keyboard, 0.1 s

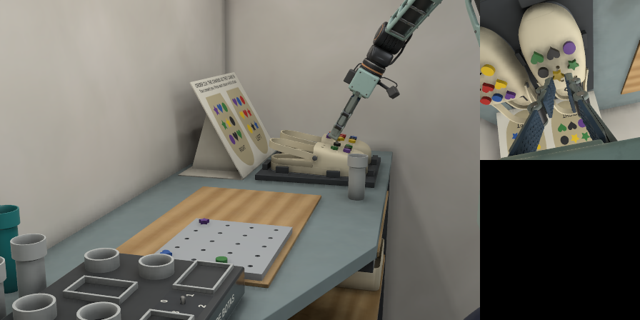R 264 268 1591, -44 89 13, -28 1 -96, 20. Base. Camera 401, 0 21 98, 100 0 0

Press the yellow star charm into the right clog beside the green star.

> f1 x11
